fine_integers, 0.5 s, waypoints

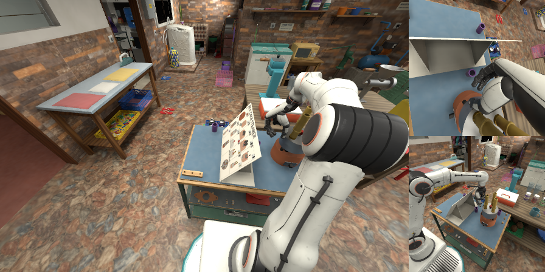R 609 -167 205, -26 -34 -90, 68 60 -42, 34, tips 20 38 176, 34 94 178, 8 94 178, -14 57 94, -30 55 84. Base. Camera 23 166 730, 70 9 -71, 13 -99 0
60893,-16677,20492,-11978,-27166,6559,3411,2025,3835,17646,3385,9362,17777,844,9388,17796,-1415,5734,9394,-3001,5545,8443,0,0,0

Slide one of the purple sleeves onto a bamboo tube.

60510,-15475,23870,-11989,-27130,6551,3331,2144,3942,17648,3386,9365,17775,842,9392,17792,-1421,5743,9416,-3003,5634,8352,1,18,1
